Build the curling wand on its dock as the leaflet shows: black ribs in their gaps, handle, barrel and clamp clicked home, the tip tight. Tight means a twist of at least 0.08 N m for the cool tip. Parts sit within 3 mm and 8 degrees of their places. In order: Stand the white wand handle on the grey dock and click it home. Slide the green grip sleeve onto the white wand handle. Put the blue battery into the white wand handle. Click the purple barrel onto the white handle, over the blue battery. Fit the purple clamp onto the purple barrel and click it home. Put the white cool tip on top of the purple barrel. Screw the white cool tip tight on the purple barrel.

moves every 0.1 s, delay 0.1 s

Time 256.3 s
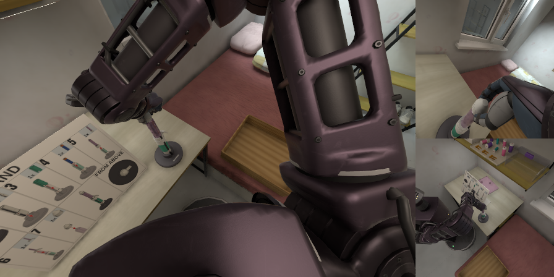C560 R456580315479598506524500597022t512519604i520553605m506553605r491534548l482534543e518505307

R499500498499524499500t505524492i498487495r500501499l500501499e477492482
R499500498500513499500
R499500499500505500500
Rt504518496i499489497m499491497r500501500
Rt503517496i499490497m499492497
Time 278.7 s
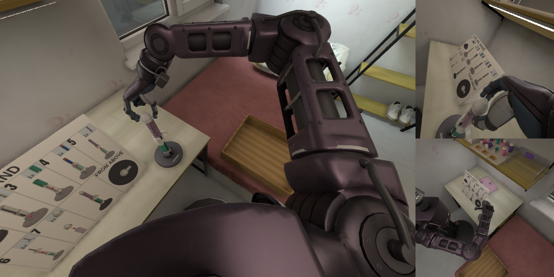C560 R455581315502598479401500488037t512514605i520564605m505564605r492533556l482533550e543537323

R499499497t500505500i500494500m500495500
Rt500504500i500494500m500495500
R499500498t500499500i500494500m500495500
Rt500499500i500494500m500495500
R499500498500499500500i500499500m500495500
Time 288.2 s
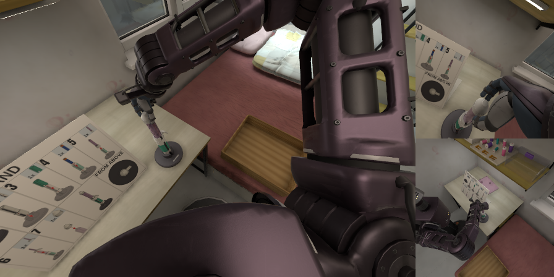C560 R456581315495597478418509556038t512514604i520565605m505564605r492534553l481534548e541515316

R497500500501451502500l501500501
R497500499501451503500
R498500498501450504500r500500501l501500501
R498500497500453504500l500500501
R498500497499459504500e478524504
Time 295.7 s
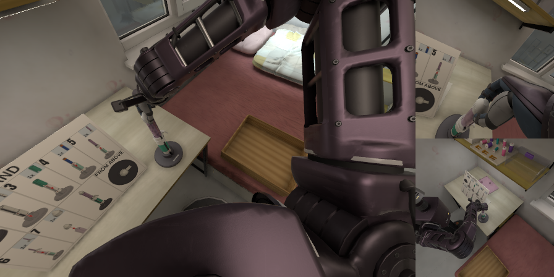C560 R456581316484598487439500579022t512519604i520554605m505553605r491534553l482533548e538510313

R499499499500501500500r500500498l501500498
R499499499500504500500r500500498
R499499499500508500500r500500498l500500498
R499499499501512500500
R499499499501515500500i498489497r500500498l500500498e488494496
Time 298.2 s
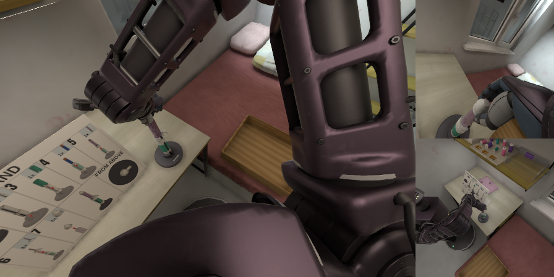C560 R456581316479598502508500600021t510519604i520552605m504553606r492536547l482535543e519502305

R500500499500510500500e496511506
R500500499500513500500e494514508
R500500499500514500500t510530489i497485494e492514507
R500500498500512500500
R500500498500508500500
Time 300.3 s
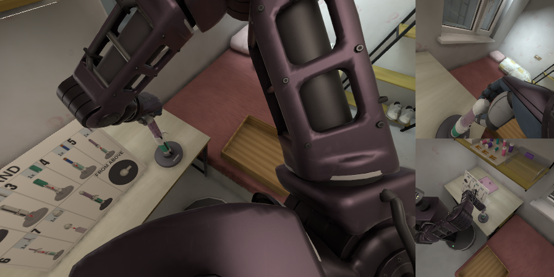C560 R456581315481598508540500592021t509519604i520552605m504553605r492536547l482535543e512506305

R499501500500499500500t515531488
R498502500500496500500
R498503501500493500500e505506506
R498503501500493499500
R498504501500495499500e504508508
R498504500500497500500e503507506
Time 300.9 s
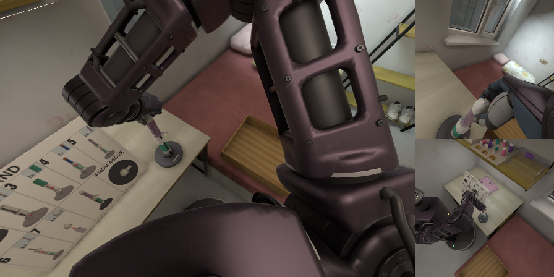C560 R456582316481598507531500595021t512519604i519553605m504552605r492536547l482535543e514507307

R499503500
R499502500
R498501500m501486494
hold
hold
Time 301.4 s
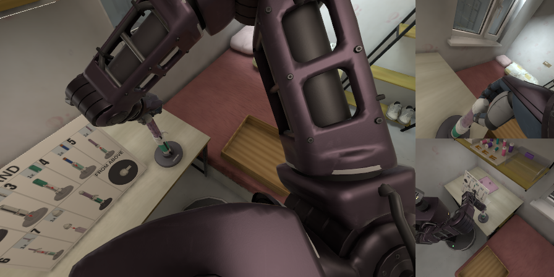C560 R456581316480598506529500596021t513518604i519553605m506552605r492536547l482535543e515508308

Rt506517496i499491497m499492497
R498501499t499500500i500499500m498499500
Rt499498500i500502500m498502500
Rt500496500i499504500m499504500
Rt501492499i500511499m499513499r500500501l500500501
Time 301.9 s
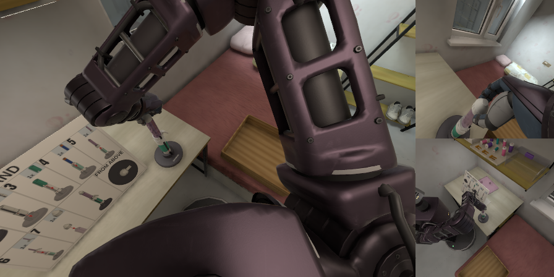C560 R456581316480598506529500596025t512516604i520555605m505554606r492536547l482535543e515508308

Rt501487500i500518500m499520499r500499505l500499504
Rt500492500i500514500m500515500l500499503
Rt500497500i500507500m500507500r500499503l501499505
Rr500498503
Rt500502500r500499503l501499503
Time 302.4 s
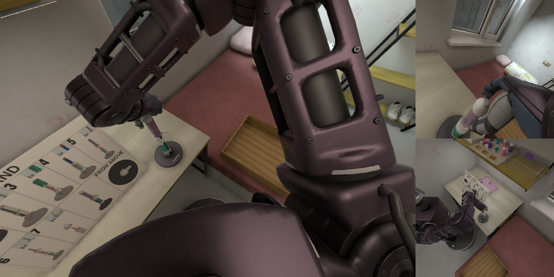C560 R456582316480598506529500596052t513506604i520571605m505571605r492534551l482533547e515508308

R503499498l500499502
R508499496l500500501
R516497490r500500501l500500501e509488495
R523494482r500500501e511475486
R527489474e510464475
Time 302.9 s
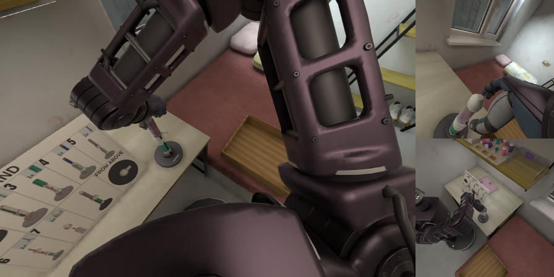C560 R461581312480598506529500596050t513508604i520570605m505571605r492533555l482533550e518504305

R527486469e509460467
R524485468e507461463
R519485469e507468465
R513488475e505477472
R507493485e504488485
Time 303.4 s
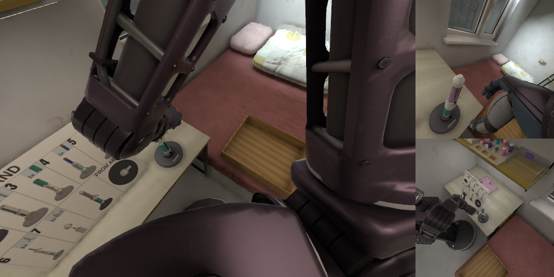C560 R471575299480598507529499596050t513508604i520570605m505571605r492533555l482533550e521489292

R503497494e502495494
hold
hold
R499499499
hold
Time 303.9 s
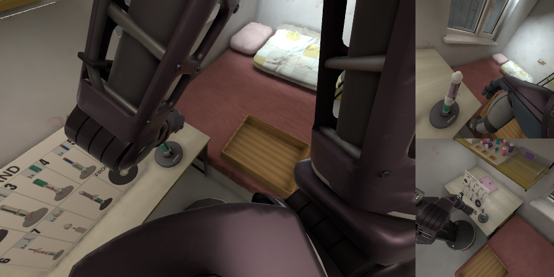C560 R473573297480598506529500596050t513508604i520570605m505571605r492533555l482533550e522486288

hold
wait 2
R497501500t500502500i500499500
R496502501500498500500t500509500i500496500m500496500l500500499
R495500505500495499500t500502500i500499500m500499500l501500500
R495498510499490499500t500512499i500494500m500494499r500501499l500500499
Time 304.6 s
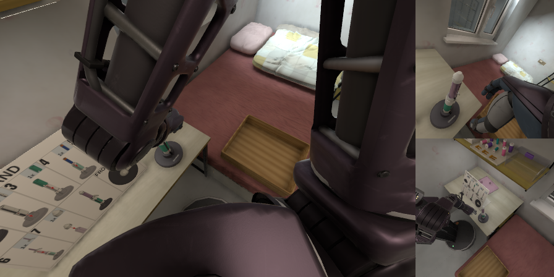C560 R472573297480598506529500596048t513510604i520569605m505570605r492533555l482533550e521486288

R494496516499483498500t499497500i500501500m501500500r500500501l500500501
R493494521499477498500i500501500
R492494525500473497500
R492495527501472497500t500497500m500501500e530512519
R491499528501471497500e527515519
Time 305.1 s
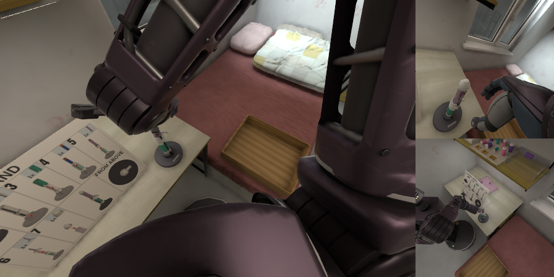C560 R469571305483598499499501600045t512511604i520568605m506568605r492533556l482533550e531490296

R491503530501470497500e525518520
R491508531501470497500e521522522
R491512532501470498500e517524522
R490515530502469498500
R490516525502470498500
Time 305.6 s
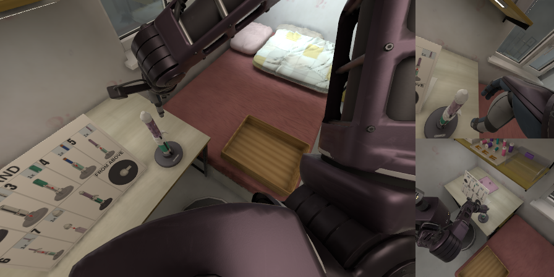C560 R465574320490599493450501587046t512510604i520569605m506569605r492533556l482533551e542499306

R489514516502470498500
R489512507502472498500
R490508499503476498500
R492505494502481499500
R494502493502487499500
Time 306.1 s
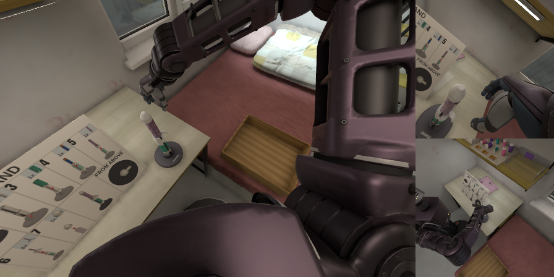C560 R461581327497600493414501552046t512510604i520569605m506569605r492533556l482533551e543510313

R497501495501493500500
R498500496
hold
hold
hold
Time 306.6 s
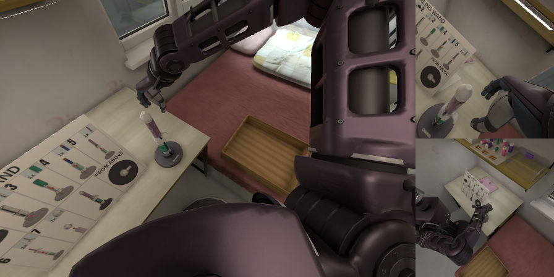C560 R460581325498600494410501544046t512510604i520569605m506569605r492533556l482533551e543511314

hold
R498499497t500504500i500498500m500499500l500500499e497496497
R496499493t501513499i500494500m500494499r500501498l500500498
R493499487t500505500i500498500m500498500r500501500l500500499
R490498481500500501500t501515497i500492499m499492498r500501498l500500499
R489498479t500496501i501500500m500500501r500500501l500500501
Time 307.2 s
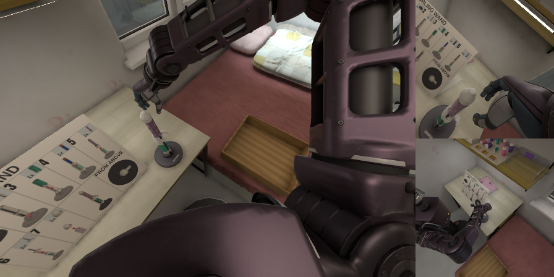C560 R457581321498600494410500544033t513519604i520565605m505565605r492534555l482533549e541509312

R490498480
R493499485i500503500
R495499491t500496500i500501500m500501500
hold
R499500498
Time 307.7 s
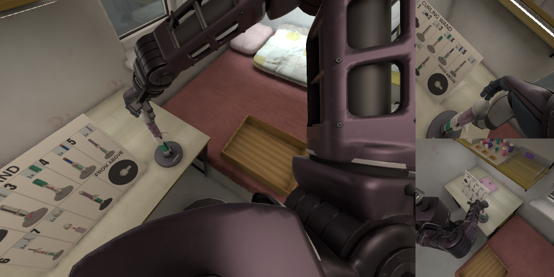C560 R454580315497600494410500544038t513514605i520565605m505565605r492534556l482533550e537507311

hold
hold
R499499499
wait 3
R499495499
R499491499
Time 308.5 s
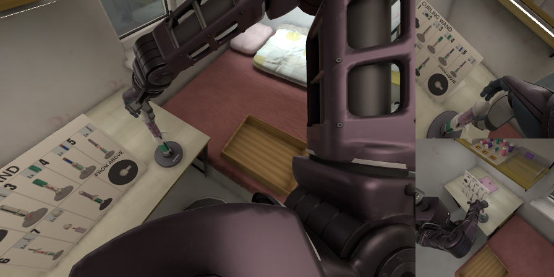C560 R454580315497600494410500544038t513514604i520565605m505565605r492534556l482533550e537507311

R499491499
R499496498
hold
hold
hold
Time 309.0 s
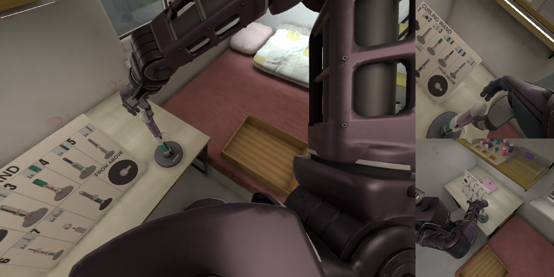C560 R454577315497600494410500544038t513514604i520565605m505565605r492534556l482533550e538506311

Rt500505500i500495500m500495500
hold
Rt500505500m500495500
Rt500504500i500496500m500495500
Rt500504500i500496500m500495500
Rt500504500i500496500m500495500
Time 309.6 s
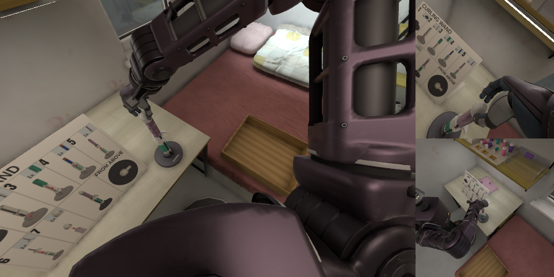C560 R454577315497600494410500544026t513520604i520559605m505558605r492534556l482533550e538506311

Rt500499500i500496500m500495500
Ri500496500m500499500
Ri500496500
Ri500496500m500501500
Ri500496500
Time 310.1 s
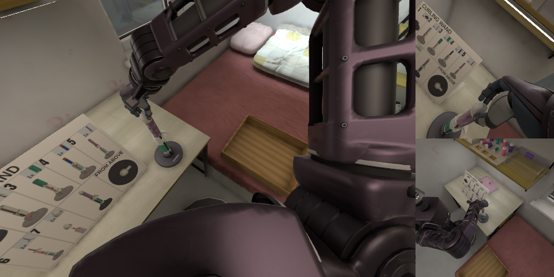C560 R454577315497600494410500544022t513519605i520553605m505555605r492534556l482533550e538506310

Ri500495500
Rt500501500i500498500m500499500
Rt500509498i499497498m500496498r500500499l501500499
Rr500500498l501500498
R500501500i499497499m500496499
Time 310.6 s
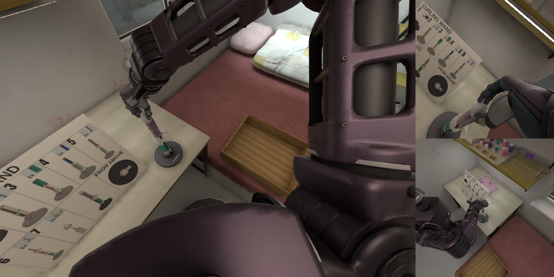C560 R454577315497600494410500544018t513521604i520550605m505554605r492534555l482533549e538506311

R500503500r500500497l500500498
R500504500
R500505499m500496499l500501499e498499500
R501506499i499497499
R501507499
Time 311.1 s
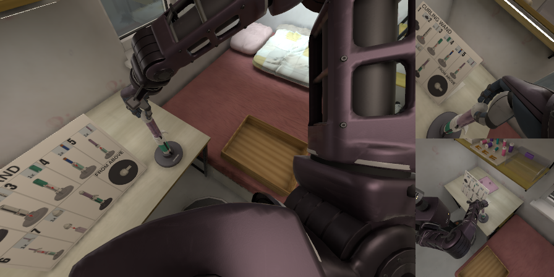C560 R454578315496600494410499544018t513522604i520550605m506554605r492534552l482533547e538506311

R500509500
R500510500
R500510500
R500511501
R500512501
hold
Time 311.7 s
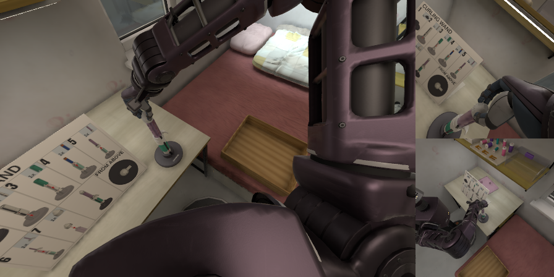C560 R454579315496600494410499544018t512520604i520549604m506554604r492534552l482534547e537506311

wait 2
R500513501t501509499
R500514501r499500501
R500516501
hold
R500517501
hold
R500517502
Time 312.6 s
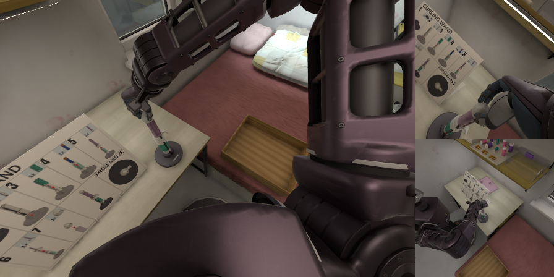C560 R454579315496600495410498544019t513520604i520549604m506554604r491534553l482534547e537506312

hold
Rm499494499
Rt499512498i499496499
Rt499513497m499493498r500500499
R499503501t499514497i499495498
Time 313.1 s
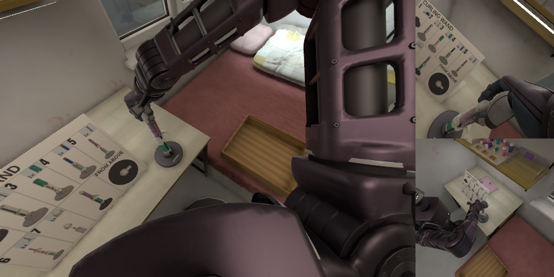C560 R454582315497600494410500543020t514520604i520549605m505555605r491534553l482534547e537508312

R498502501m500492497
R498501501t500516496i499494498m500491497
R498500501
R498499501t500518495i499494498m500490496r500501499l500500499
R498498500t500520495i499493498
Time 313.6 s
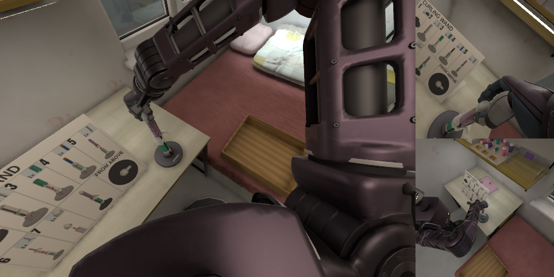C560 R454582315497600494410500544019t513520605i520549605m505555605r491534552l482534547e536508312

R498498500t500521494m500489496
hold
Rt500523493i498492497m500488495r500500499
Rt501524492m499487494l500500499
hold
Rt500519494i499493497m499489495
Rt499506499i500498499m501496499
R500500499t499498500i500502500m501501500l500500501
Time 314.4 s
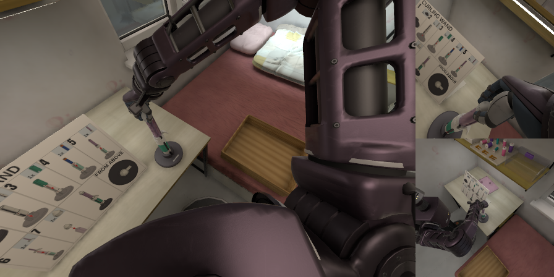C560 R454581315497600494410500544018t514521605i519548605m505555605r491535550l482534545e536508312

Rt499496500i500504500m501503500
R500500499t499495500i500505500m500505500
R500499501t499490499i500516500m500510499r500500502l500500501
R501497503t499494500i500514501m500507500r500499504
Rt499498500l500500501
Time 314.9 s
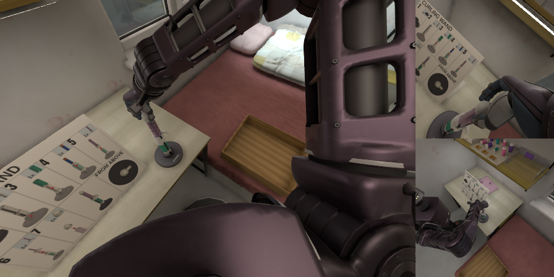C560 R454581315497600494410500544035t513513604i520558605m505563605r491535551l481534547e537508312

Ri500503500l501500501
Rt500502500r500500502l501500501
Rl500500501
Rl500500501
Rt500505500i500495500m500494500l500499502
R500500500l501499502
R500499500t500505500m500494500
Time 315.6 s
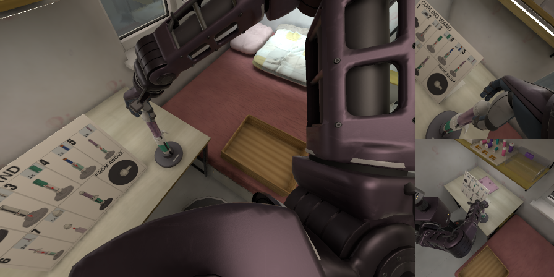C560 R454581316497600494410500544032t513516605i520561605m505561606r492534555l482533550e537507312

Rt500504500i500495500m500494500
Rt500504500m500494500
Rt500499500i500496500m500494500
R499500499i500495500m500499499
R499501497
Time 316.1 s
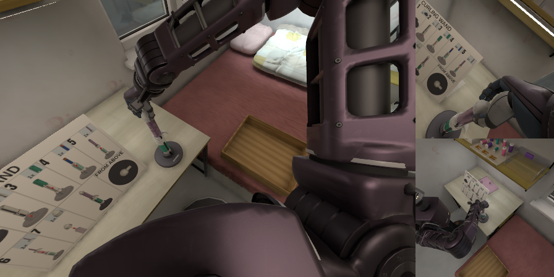C560 R455580316497600494410500544026t513517605i519556605m506556606r492534556l482533550e538507312

R500502496i500495500
R500503496t500503500i500499500m500498500
R500502497t500508499i500498499m500496499r500500499l500500499
Rt500510498i500497499m500495499r500500497l500500498
Rt500507499i500498499
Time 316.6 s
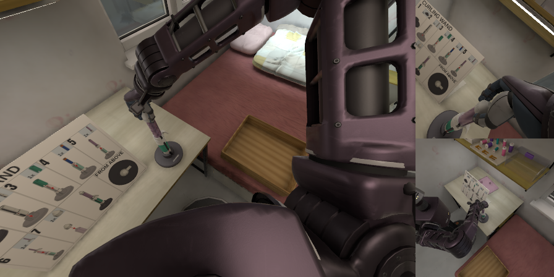C560 R455581315497600494410500544023t513519605i520553605m506556605r492534555l482533550e537508312

R499499498t500508498i499497499m500495498l501500498
Rt500509498m499494498r500500498l501500498
R499498498i499497499m499493498r500500498
Rt501509498r500500498l500500498
Rr500500498l500500498
Rr500500498
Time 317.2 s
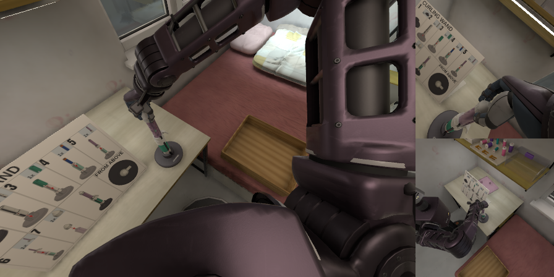C560 R455581315497600494410500544022t513520604i519552605m505556606r492534551l482533546e537507311

hold
Rr500501498l500501498
hold
hold
hold
R500498499m500493497r500501499l500501499
hold
hold
R499498498
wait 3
R499499497
R499500496
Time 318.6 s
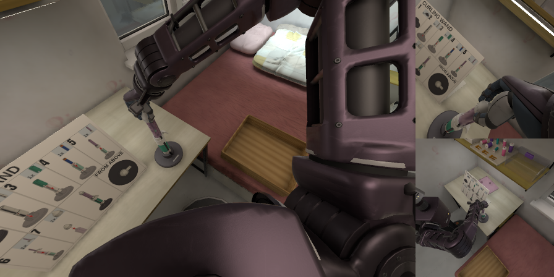C560 R455581315497600494410500544022t513520604i519552605m505555605r492535547l482535542e537507311

hold
R499500497
R499499497
hold
hold
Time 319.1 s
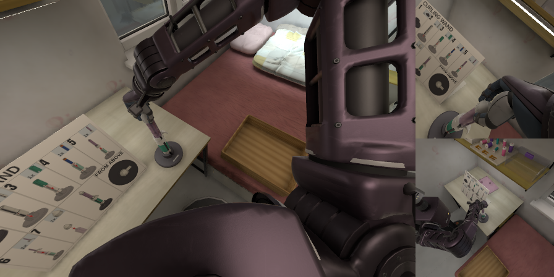C560 R454581314497600494410500544021t513520604i519552605m505555605r492535547l482535542e537507311

hold
Rt500505499i500499500m500496499
Rt500499500i500499500m500499500
Rt500498500i500502500m500502500
Rt500496500i500504500m500504500
Rt500490500i500515500m500512500r500500501l500500501
Rt500490500i500516500m500514499l500498504
Rt500494500m500510499r500499505l500499503
Ri500506500m500504500r500499504l501499505
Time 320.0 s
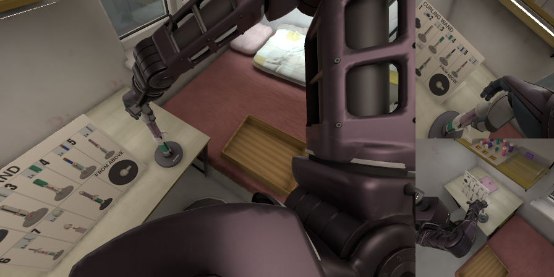C560 R454581314497600494410500544045t512510605i519566605m505568605r492535548l482534545e537507311

hold
Rr500500502l501499503
hold
Rr500500502l500500502
hold
Rr500500502l500500501
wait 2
